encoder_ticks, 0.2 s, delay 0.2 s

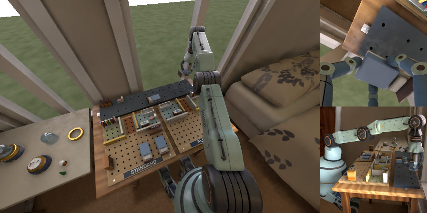R joints 29 62 11 5 97 -115, 590 -325 114, 0 0 -100, 6 100 0, 51, tips 0 -31 146, 30 17 146, -31 17 146. Torso joints 159. Base. Camera 48 177 603, 54 -27 -80, -44 -90 0
2377,2756,2171,2108,3150,745,51,0,-31,146,30,17,146,-31,17,146,159,0,0,2048

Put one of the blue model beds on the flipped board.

2375,2768,2145,2108,3166,748,36,0,-24,143,15,11,141,-17,12,142,159,0,3,2048
